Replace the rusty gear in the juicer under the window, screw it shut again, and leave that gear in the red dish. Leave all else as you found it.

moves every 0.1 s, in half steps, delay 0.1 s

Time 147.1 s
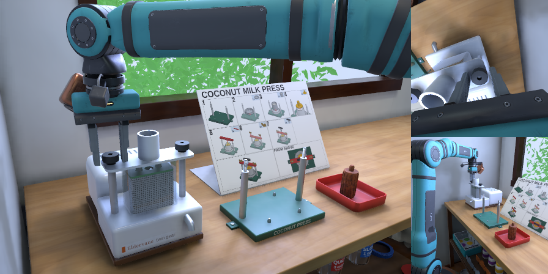C519 R458565394500600500424500435039

R503496499500360500500
R503498499500360500500
R503498499500358500500
R503498499500358500500
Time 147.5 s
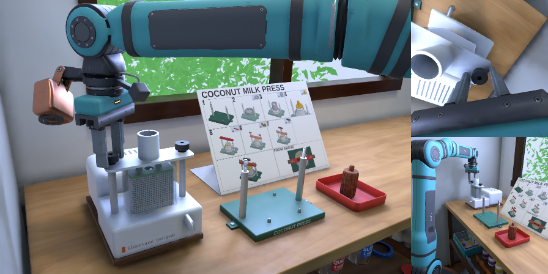C519 R458565394500600500484500401039

R503496499500360500500
R503496499500360500500
R503496499500368500500
R503498499500404500500
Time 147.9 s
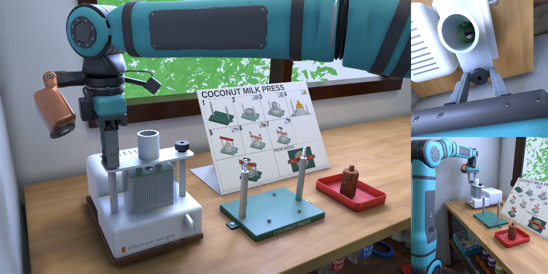C519 R458565394500600501560501420039

R503498499500456500461
R503498499500528500500
R503498499500586500500
R503498499500622500500
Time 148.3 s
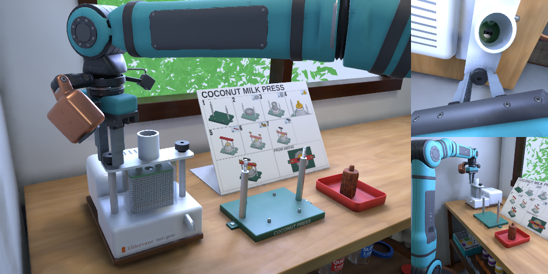C519 R458565394500600500575501434029

R503498499499636502500
R503498499499640502500
R503498499499642502500
R503498499499642502500
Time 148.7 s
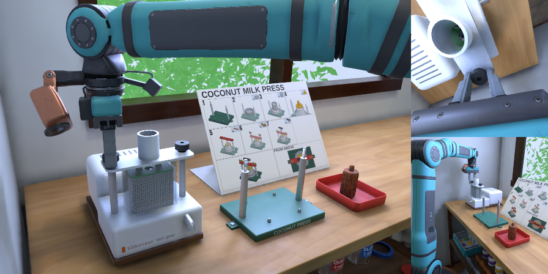C519 R458565394500600500508500400029

R503498499499640502500
R503498499499640502500
R503498499499640502500
R503498499501640503500
